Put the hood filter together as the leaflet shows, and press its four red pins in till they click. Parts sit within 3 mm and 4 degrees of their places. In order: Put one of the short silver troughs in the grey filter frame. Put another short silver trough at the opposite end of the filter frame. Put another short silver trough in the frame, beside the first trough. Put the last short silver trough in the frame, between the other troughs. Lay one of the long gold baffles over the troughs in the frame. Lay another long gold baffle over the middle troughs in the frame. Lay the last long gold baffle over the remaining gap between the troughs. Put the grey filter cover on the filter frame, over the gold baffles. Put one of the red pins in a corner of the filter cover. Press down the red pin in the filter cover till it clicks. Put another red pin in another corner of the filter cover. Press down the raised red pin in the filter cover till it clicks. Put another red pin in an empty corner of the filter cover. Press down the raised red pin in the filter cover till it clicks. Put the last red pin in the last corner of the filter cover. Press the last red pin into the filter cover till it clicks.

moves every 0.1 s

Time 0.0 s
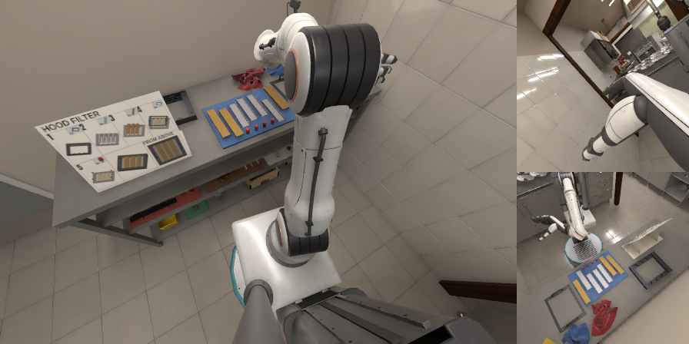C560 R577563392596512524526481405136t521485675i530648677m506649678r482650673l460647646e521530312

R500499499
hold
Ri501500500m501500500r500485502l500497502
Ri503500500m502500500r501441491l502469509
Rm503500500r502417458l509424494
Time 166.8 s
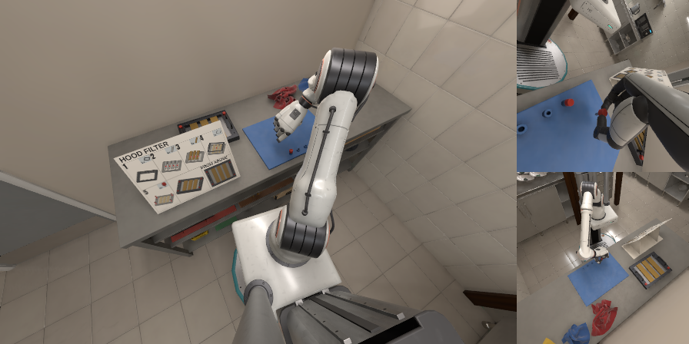C560 R525669407476595521436501423004t524548654i526582657m509564589r486561580l469559572e540548338

R447499509500497502500
R448499509500497502500
R448499509501498501500
R448499508501497501500
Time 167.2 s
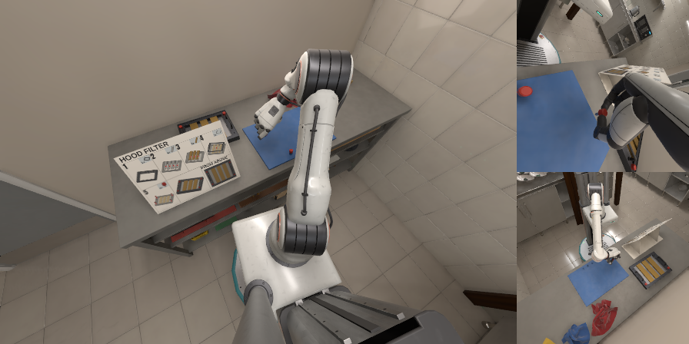C560 R501669411475595519439500420004t524548654i526582657m509564589r486561580l469559572e530550341

R448499507501497502500
R448500508501497502500
R447500507500497501500
R448499506501497501500
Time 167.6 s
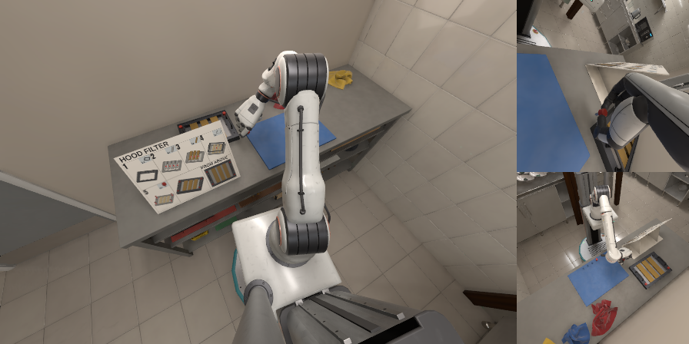C560 R478669414473595518443500418004t524548654i526582657m509564589r486561580l469559572e520553344

R448499506501497501500
R447499506501497502500
R447500504501497502500
R448499501501497501500
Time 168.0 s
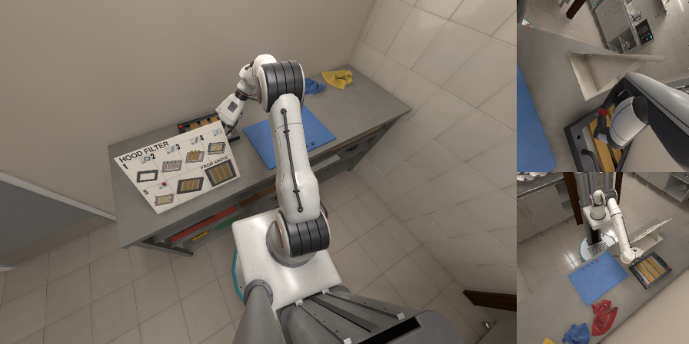C560 R454669416472594517448500415004t524548654i526582657m509564589r486561580l469559572e509559347

R448499498501497501500
R449499494
R449499489500498502500
R450498486500497502500
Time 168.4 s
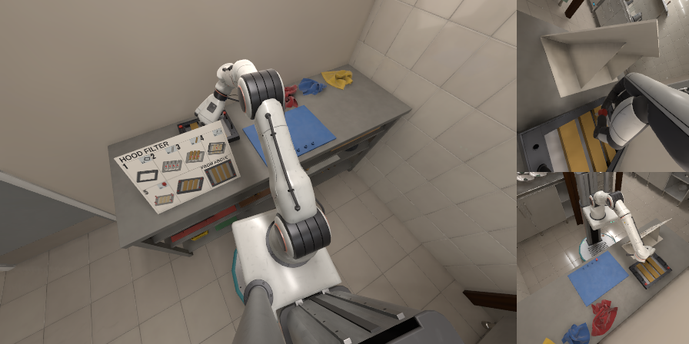C560 R431669414471594516451499413004t524548654i526582657m509564589r486561580l469559572e498565347

R451499482501498501500
R452499480501498501500
R453500479
R455503480500498501500
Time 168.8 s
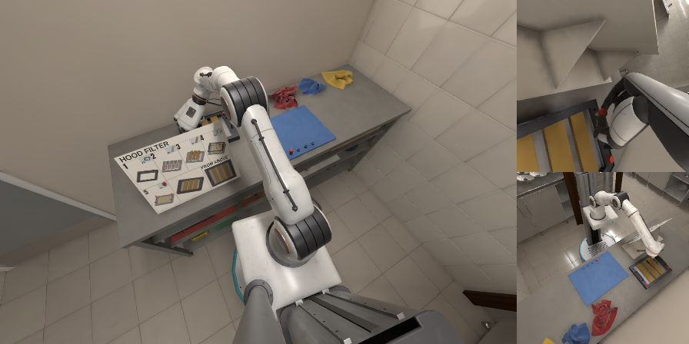C560 R409669405470594515454500411004t524548654i526582657m509564589r486561580l469559572e488568345

R464514484
R478525490
R491522495501500502500
R499512498
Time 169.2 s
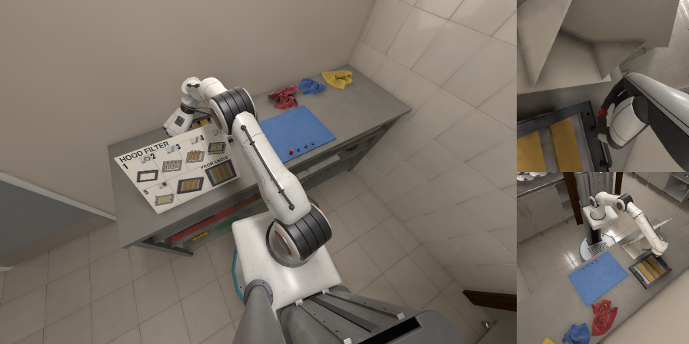C560 R398677400470594515455500411004t524548654i526582657m509564589r486561580l469559572e482574344

R502505499
R502504500
hold
hold
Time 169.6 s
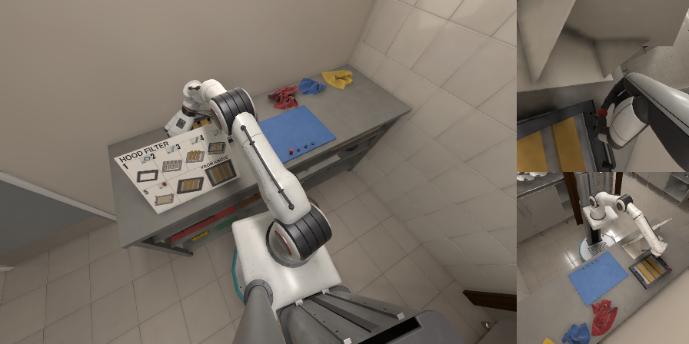C560 R398680400469594515455500411004t524548654i526582657m509564589r486561580l469559572e482575345

hold
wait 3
R502499499
R503498499
Rt504515494i503485492r500501499
